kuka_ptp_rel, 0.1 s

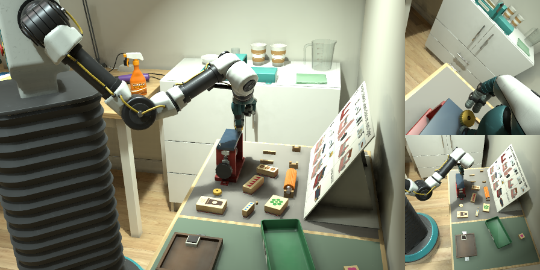R joints 32 16 82 46 -94 -54, 548 -255 135, 0 -1 -100, 52 86 -1, 28, tips 16 25 124, 24 67 125, 7 68 125, -10 43 56, -22 42 51. Torso joints 424. Base. Camera -114 -1438 728, 37 83 -42, 90 -42 -4

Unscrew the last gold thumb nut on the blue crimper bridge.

PTP_REL {A1 -2.80, A2 -2.26, A3 3.63, A4 -8.60, A5 3.30, A6 11.25}
GRIP(27.2)
